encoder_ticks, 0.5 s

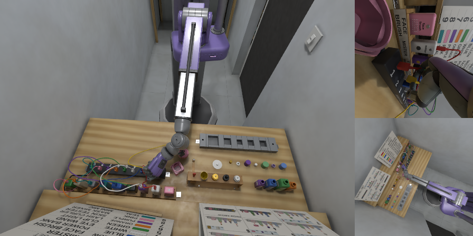R joints 13 73 204 -67 -45 22, 763 -317 61, -18 -77 -61, 97 -24 2, 0, tips 18 34 104, 18 61 105, 7 32 70, -8 29 64, -17 31 56. Torso joints 692. Base. Camera 1024 -173 891, -55 3 -83, 9 100 -2
2193,2879,204,1287,1538,2295,0,18,34,104,18,61,105,7,32,70,-8,29,64,-17,31,56,692,0,0,2048

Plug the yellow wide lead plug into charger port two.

2197,2871,206,1295,1553,2290,0,18,39,101,19,55,102,7,32,70,-8,29,63,-17,31,56,692,0,0,2048
